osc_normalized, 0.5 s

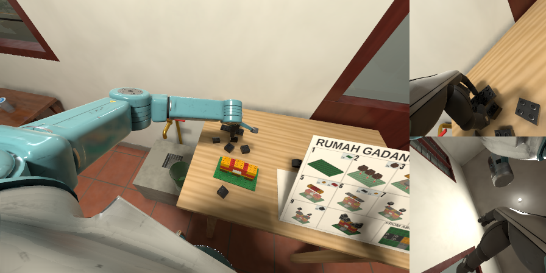R 377 -242 430, 90 21 38, -43 54 72, 96, tips 15 -12 123, 21 106 124, 4 106 125. L 612 143 47, 0 0 -100, -99 -17 0, 16, tips 17 -25 107, 17 -66 108, 6 -45 63. Base. Head 29 52. Camera 145 36 585, 55 30 -78, 48 -88 0

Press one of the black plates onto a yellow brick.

[0.000, 0.000, 0.000, 0.000, 0.000, 0.000, -1.00, 0.000, 0.000, 0.000, 0.000, 0.000, 0.000, 0.000, 0.000, 0.000, -0.152, -0.119, 0.091, 0.000, 0.000, 0.000, 0.98, 0.000, 0.000, 0.000, 0.000, 0.000, 0.000, 0.000, 0.000, 0.000, -0.001, 0.002, 0.000, 0.000, 0.000]
